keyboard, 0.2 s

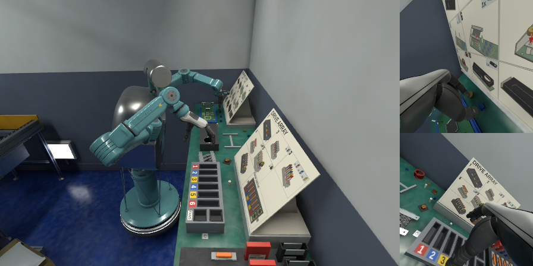R -17 460 704, 0 100 0, 98 0 -19, 96, tips 15 -12 123, 21 106 124, 4 106 125. L 145 640 1486, 0 100 0, -20 0 -98, 16, tips 15 -23 124, 16 -64 125, 7 -44 74. Base. Camera 701, -1 52 86, 100 3 0

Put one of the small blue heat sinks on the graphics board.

L> x3 thumb -1 4 2 index -1 -10 3 middle -1 0 2
